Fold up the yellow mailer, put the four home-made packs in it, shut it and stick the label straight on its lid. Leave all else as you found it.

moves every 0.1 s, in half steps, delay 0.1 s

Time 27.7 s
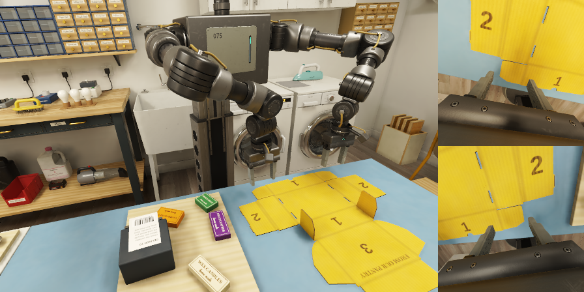C527 R531626413505600501405506468070e483525383 L603626437495600498405495469070e642524476

L500518500
hold
L499498501
hold
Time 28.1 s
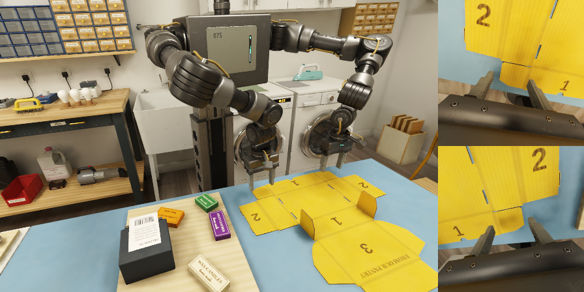C527 R531628413505600502405505468070e483527384 L603628437495600498405495469070e641525476

hold
hold
L500500497
R500500500 L499498499
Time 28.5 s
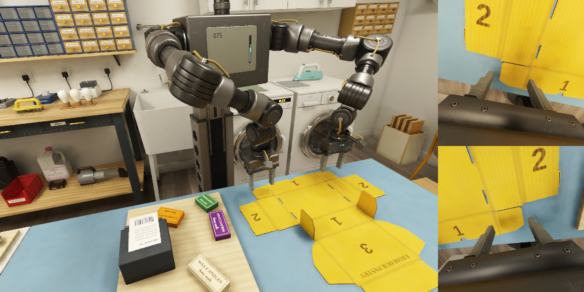C527 R531628413505600502405505468070e483527384 L603628437495600498405495469070e641525476

hold
hold
hold
R500524500 L496526501
R500546503 L491548503500498500500
